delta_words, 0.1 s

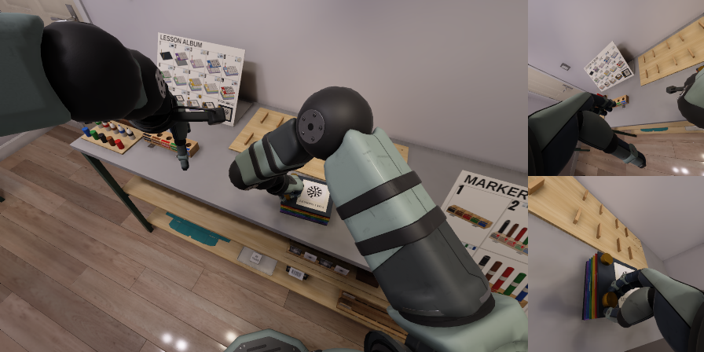R 73 590 403, 0 100 -1, 86 0 51, 16, tips 7 25 103, 21 54 104, 5 53 104, -9 34 49. L -148 305 323, 0 100 0, 21 0 -98, 81, tips 13 10 103, 18 -89 104, 3 -89 105, -11 -90 102. Base. Camera 1457, 0 77 63, 100 0 0

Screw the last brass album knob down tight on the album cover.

R left 1 down 3 near 1 tipnear 1 cw 7 close 15t509519494i498491497m500492497r500501499 L right 0 tipaway 0 B500500500
